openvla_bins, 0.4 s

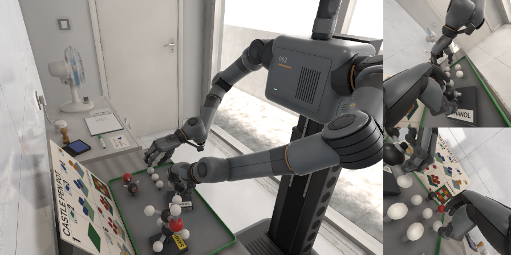R -150 143 1014, -54 77 34, -66 -14 -74, 40, tips 17 18 124, 26 75 125, 6 75 125, -13 41 66. L -40 206 886, -24 78 58, 60 59 -54, 54, tips 17 -11 123, 27 -82 125, 6 -82 124, -13 -41 65. Base. Camera 1481, 2 -88 -47

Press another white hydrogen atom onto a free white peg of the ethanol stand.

127 130 130 128 127 129 107 128 128 128 128 128 128 128 128 128 128 128 128 128 126 126 128 128 128 140 128 128 128 128 128 128 128 128 128 128 128 128 128 128 128
